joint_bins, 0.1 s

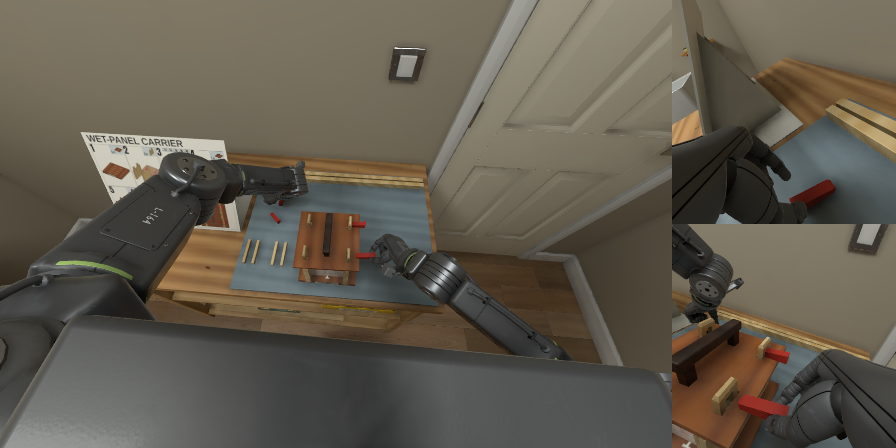R joints -1 41 -43 130 10 -55 70, 366 -66 169, -1 50 -87, 100 1 0, 1, tips 13 30 105, 13 50 105, 6 37 54, -9 36 49, -18 34 44. L joints 68 15 -123 51 55 -65 154, 603 245 57, 27 -3 -96, -9 -100 1, 14, tips 13 -21 104, 13 -57 105, 6 -36 62, -8 -34 55, -18 -32 49. Torso joints 907. Base. Head 5 60. Camera 121 5 741, 50 4 -87, 9 -100 0

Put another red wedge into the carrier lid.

128 128 128 128 128 128 128 0 128 128 128 128 128 128 128 128 128 128 128 128 128 128 128 128 128 128 128 128 128 128 43 128 128 128 128 128 128 128 128 128 128 128 128 128 128 128 128 128 128 128 128 128
